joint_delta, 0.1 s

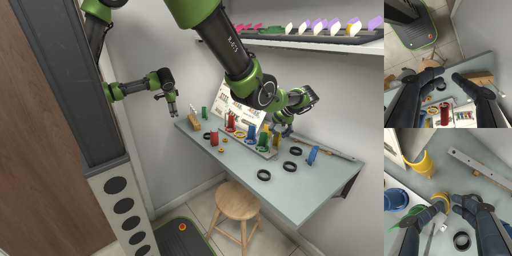R joints -1 32 44 35 -92 39, 648 -127 949, 26 12 -96, 67 -74 9, 14, tips 0 -16 145, 12 15 147, -12 15 147. L joints -9 -39 133 -41 -77 -103, 272 269 1036, 10 3 -99, 45 89 7, 13, tips 0 15 146, 12 -15 147, -12 -14 147. Torso joints 842. Base. Camera -102 -568 1484, 42 74 -52, 84 -53 -8

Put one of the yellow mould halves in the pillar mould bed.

R500499497499505497499t500501500i500497500m500497500 L500500500500500500499t500500500i500500500m500500500 B500500500
